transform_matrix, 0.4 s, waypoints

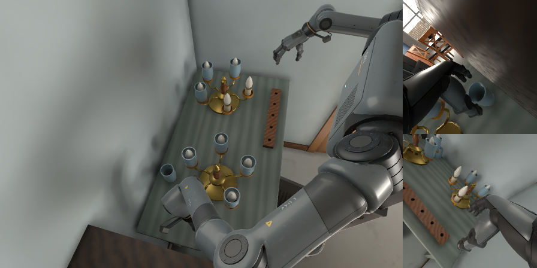R 341 -409 250, 0 -1 -100, 88 48 0, 76, tips 16 0 124, 28 93 125, 6 93 124, -13 40 66. L 357 420 121, 1 0 -100, 100 -5 1, 76, tips 16 0 124, 28 -93 125, 6 -93 125, -13 -40 67. Base. Camera 252 499 1018, 30 -42 -86, -89 -46 -8
right matrix: -0.482 0.876 0.004 0.341 0.876 0.482 -0.007 -0.409 -0.008 0.000 -1.000 0.250; gripper: 0.076; thumb: 0.016 0.000 0.124; index: 0.028 0.093 0.125; middle: 0.006 0.093 0.124; ring: -0.013 0.040 0.066
left matrix: 0.054 0.999 0.006 0.357 0.999 -0.054 -0.004 0.420 -0.004 0.007 -1.000 0.121; gripper: 0.076; thumb: 0.016 0.000 0.124; index: 0.028 -0.093 0.125; middle: 0.006 -0.093 0.125; ring: -0.013 -0.040 0.067
base: 0.000 0.000 0.000

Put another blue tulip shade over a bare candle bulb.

right matrix: -0.481 0.877 0.003 0.341 0.876 0.481 -0.007 -0.409 -0.008 0.000 -1.000 0.250; index: 0.027 0.093 0.125; middle: 0.006 0.092 0.124; ring: -0.013 0.040 0.067
left matrix: 0.059 0.998 0.004 0.355 0.998 -0.059 -0.006 0.423 -0.006 0.004 -1.000 0.083; index: 0.028 -0.092 0.125; ring: -0.013 -0.040 0.066
